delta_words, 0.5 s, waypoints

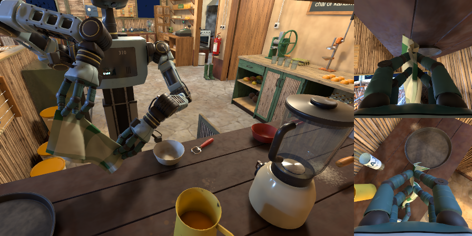R -276 226 414, -25 79 -56, -85 10 52, 0, tips 19 -7 132, 19 8 132, -19 6 132, -19 -8 132. L -182 402 461, -68 61 -40, 47 -6 -88, 0, tips 19 5 132, 19 -9 132, -19 -6 133, -19 8 133. Camera 1400, 1 50 87, 100 -2 0

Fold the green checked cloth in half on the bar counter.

R left 35 down 55 near 28 tipaway 7 cw 14 tipright 15t499533476i500456462m500457461r500544461 L right 28 up 5 near 10 tipaway 5 tipright 22t500468476i500544463m500546458r500455460
